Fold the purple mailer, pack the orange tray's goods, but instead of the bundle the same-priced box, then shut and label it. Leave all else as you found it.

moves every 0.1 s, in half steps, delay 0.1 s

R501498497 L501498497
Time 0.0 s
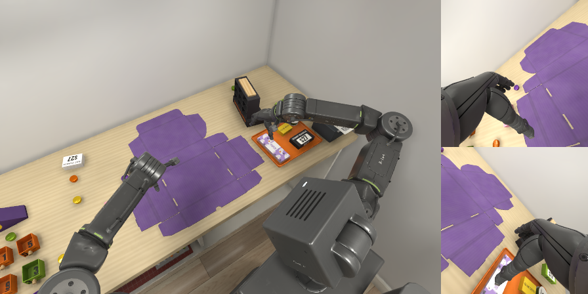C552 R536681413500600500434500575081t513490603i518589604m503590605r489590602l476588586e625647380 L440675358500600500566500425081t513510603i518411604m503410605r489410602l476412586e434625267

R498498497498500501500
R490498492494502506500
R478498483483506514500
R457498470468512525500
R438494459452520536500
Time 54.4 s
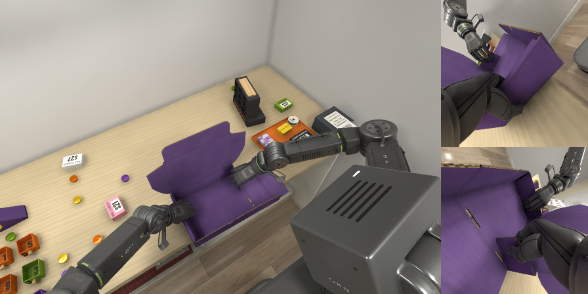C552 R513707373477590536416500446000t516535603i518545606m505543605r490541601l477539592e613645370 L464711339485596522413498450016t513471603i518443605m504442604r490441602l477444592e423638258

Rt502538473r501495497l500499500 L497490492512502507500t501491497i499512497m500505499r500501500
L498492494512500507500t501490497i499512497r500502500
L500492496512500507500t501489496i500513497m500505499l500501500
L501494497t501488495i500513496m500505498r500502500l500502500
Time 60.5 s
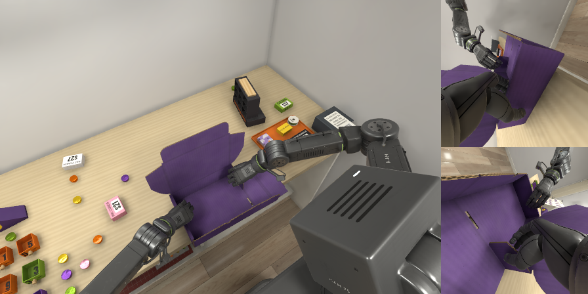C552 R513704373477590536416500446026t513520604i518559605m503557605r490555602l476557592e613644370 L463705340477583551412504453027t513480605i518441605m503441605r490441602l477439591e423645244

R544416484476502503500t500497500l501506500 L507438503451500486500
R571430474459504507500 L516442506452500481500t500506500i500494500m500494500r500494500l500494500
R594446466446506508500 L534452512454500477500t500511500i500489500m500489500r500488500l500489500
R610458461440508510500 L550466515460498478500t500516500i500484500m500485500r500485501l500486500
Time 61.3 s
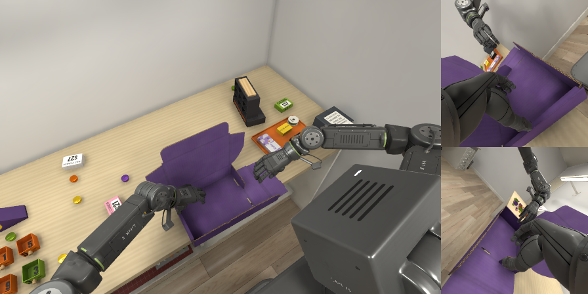C552 R537686363470595495414471458035t513516604i518563605m503563605r490564602l477565592e637637357 L474694342494600508413498452076t512504604i518416605m503416605r489417602l477418589e424635262

R543522404471502528500 L555558505
R525528408479500527500 L542578499493500497500
R515526424486500523500 L528586496
R509520447491500515500 L517578496l500501501
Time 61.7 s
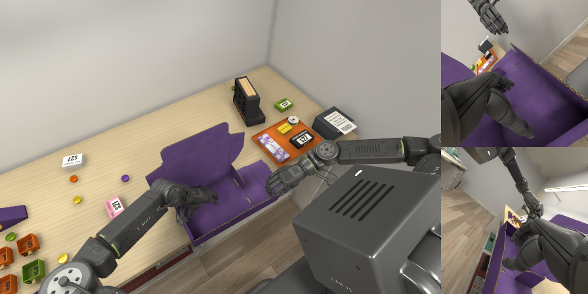C552 R544689348456588481420452464035t513516604i518563605m503563605r490564602l477565592e646635348 L483702343498600498413497451081t512511603i518411604m503410605r489410602l477412586e427639271

L508566497l500501501
L502554496l499500500
R500500493 L501542497l500499500
L500534496
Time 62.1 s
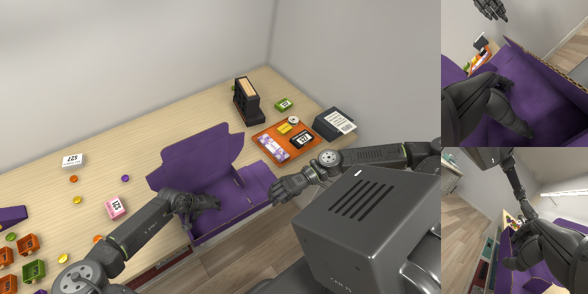C552 R544691344452585478422447466035t513516604i518563605m503563605r490564602l477565592e647635346 L484713343498600498413498451081t512511603i518411604m503410605r489410602l477414587e429645273

L500532496500500500500
L500532496
hold
R499502503 L499528498m500500503
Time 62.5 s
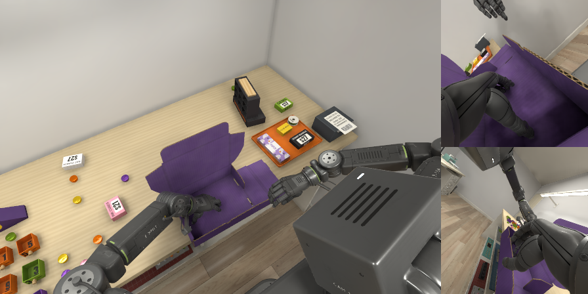C552 R544690343452585478422447466035t513516604i518563605m503563605r490564602l477565592e647635347 L484714343501600502413501451081t512511603i518411604m503410603r489410602l477412586e429647272

Lm500500504
Lt501499501
hold
Lt501498501m500499504
R499502503 Lm500499504
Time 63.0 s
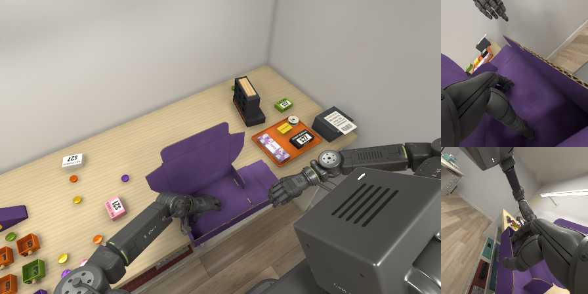C552 R544691343452585478422447466035t513516604i518563605m503563605r490564602l477565592e647635347 L484714343501600502413502451081t513512603i518411604m503411603r489410602l477412586e429647272

R497516507499500506500 Lm500499504
R496530512496498509500 Lt500498501
R496536519494498513500
R496534524494498516500e486532511
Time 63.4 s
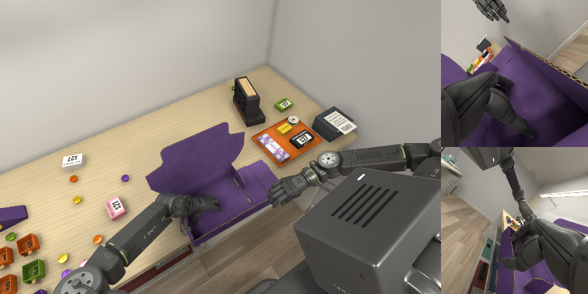C552 R544692343450584477424445466035t513516604i518563605m503563605r490564602l477565592e646636347 L484714343502600503413503451081t513511603i518411604m504411605r489410602l477412586e429647272

R497530528492498517500e494556494 Lm499499503e507496519
R498530530493500519500e497564488
R494524542494500516500e493574485 Lm499498503
R485516559493502512500e486574490 L501530497m499498503
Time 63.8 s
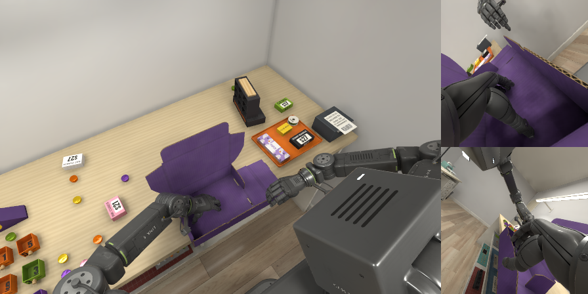C552 R543697346444578474429438467035t513516604i518563605m503563605r490564602l477565592e644643348 L484714343502600503413503451081t513511603i518411604m504411605r489410602l477412586e429647272

R470506571e474574500
R452500573e459578507
R433498566e446578516
R417496553t499500500e434572523
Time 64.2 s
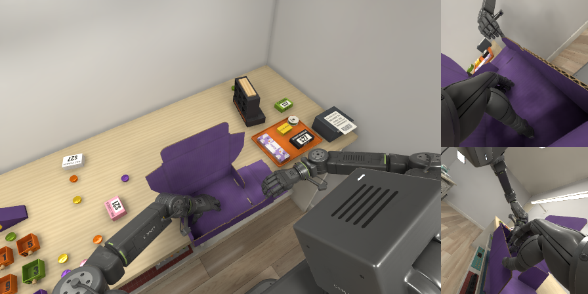C552 R539699355440574471433433469035t514516604i518563605m503563605r490564602l477565592e641655348 L484714343502600503413503451081t513510603i518411604m504411606r489410602l477412586e429647272

R408496530e430558528
R403498507t498500500e433546529
R407498484
R415500464t498500500 Lm499497502
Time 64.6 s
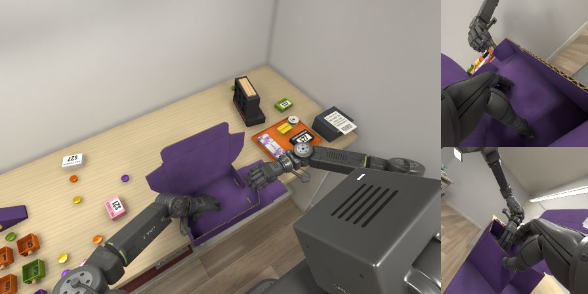C552 R526698361440574471432433469036t514515604i518563605m503563605r490564602l477565592e631665352 L484714343502600503413503451081t513510603i518411604m504411606r489410602l477412586e429647272

R431500451501500502500t498501500
R447500443
R463500443 Lm498497501
R479502445 Lt500499500
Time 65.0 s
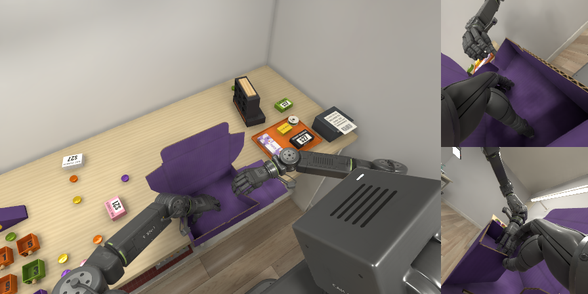C552 R514698354440575472432433469036t511515604i518563605m503563605r490564602l477565592e624670354 L484714343502600503413504451081t513510603i518411604m504410606r489410602l477412586e429647272

R489504450t501501500
R495504456
R497502466t502501500 Lt500498500
hold
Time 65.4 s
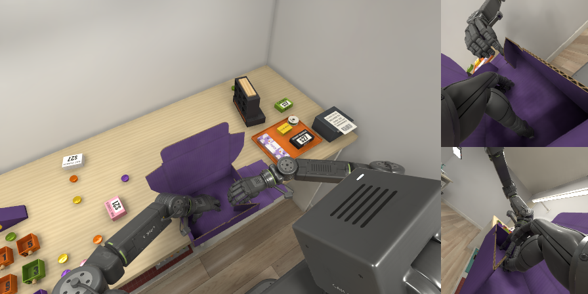C552 R511698346439575472432433468035t511515604i518563605m503563605r490564602l477565592e623671353 L484714343502600503413503451081t513511603i518411604m503410605r489410602l477412586e429647272

R500500504e502494503 Lt500497501
R504500526
R514500555t502502500 Lt501496501
R526498581 Lt501495501m499498502
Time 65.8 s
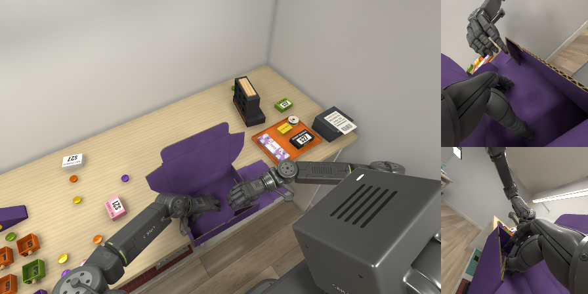C552 R511698344439574472433433468035t512515604i518563605m503563605r490564602l477565592e623671353 L484714343502600503413503451081t512510603i518411604m503410605r489410602l477412586e429647272

R550494594
R574486590t500501500 Lt501495501
R602484578500502500500t499503500i500496500m500496500r500496500l500496500e559452488 Lt501495501
R622486562e574440479 Lt500496500m498499502
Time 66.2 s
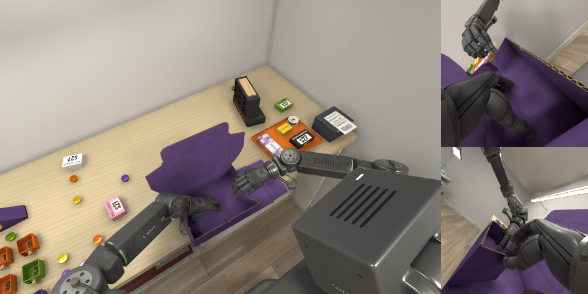C552 R517697357439574472433433468034t513517604i518563605m503563605r490564602l477565592e626669353 L484714343502600503413503451081t513509603i518411604m504409605r489410602l477412586e429646272

R637500551502504496500t500501500i500501500m500501500e580444466 Lt500497500
R643522542504506491500t501511498i499496500m500498500e580452454
R642542537505510485500t500501500i500498500m500499500e571462448 Lm498500502
R641554536505512482500t500508498i500495499m500497499e562466449
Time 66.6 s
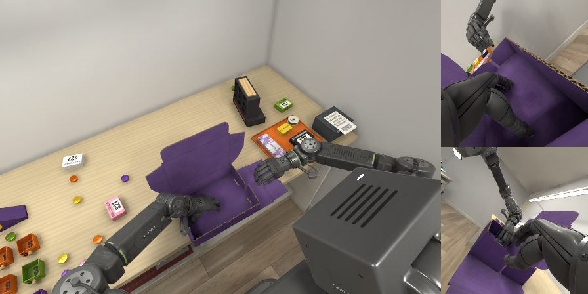C552 R537696365440575474431434469027t513521604i518561605m503561605r490560602l477561592e638660348 L484714343502600502413503451081t513510603i518411604m503410605r489410602l477412586e429646272

R621566530506510484500t499495501i500500501m500499500e543490452
R591580523504508488500i500501501 Lt501496501
R555584512502504492500t500495501
R525578506
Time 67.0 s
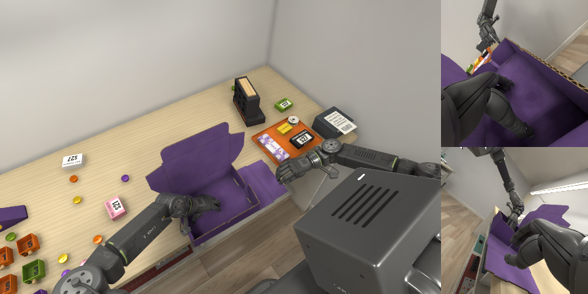C552 R556705370444580480425441472024t512522604i518558606m503558605r490560602l477561592e645658341 L484714343501600503413503451081t512510602i518411604m503410605r489410602l477412586e429646272

R501556497 Lm499499503
R481532489
R469510484
R462492481 Lt501497501
